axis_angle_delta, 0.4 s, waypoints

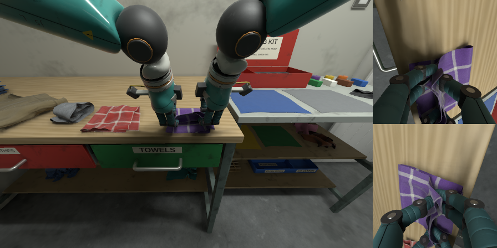R 541 -54 856, 46 11 -88, -87 -15 -47, 0, tips 0 -8 143, 12 5 144, -12 5 145. L 541 41 850, 47 -10 -88, 87 -13 48, 0, tips 0 4 147, 12 -4 147, -12 -6 148. Base. Head 0 33. Camera 197 0 1055, 84 0 -54, 0 -100 0

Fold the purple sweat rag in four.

right position: -0.4 -0.2 0.4; rotation: 0.07 1.00 -0.05 8.9; gripper: 1.7; thumb: 0.0 -1.5 0.2; index: 0.0 1.7 0.2; middle: 0.0 1.7 0.2
left position: -0.5 0.2 -0.2; rotation: 0.00 1.00 0.00 8.9; gripper: 1.0; thumb: 0.0 1.6 -0.2; index: 0.0 -1.6 -0.2; middle: 0.0 -1.4 -0.2
